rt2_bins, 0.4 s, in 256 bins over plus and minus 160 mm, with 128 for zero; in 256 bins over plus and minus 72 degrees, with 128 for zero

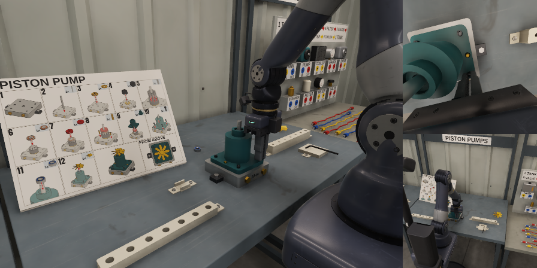R 358 -34 55, -1 0 -100, 9 -100 -1, 8. Base. Camera -19 519 352, 70 -62 -34, -66 -75 1

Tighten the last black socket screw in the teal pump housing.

0 130 126 128 127 128 204 202 128 128 128
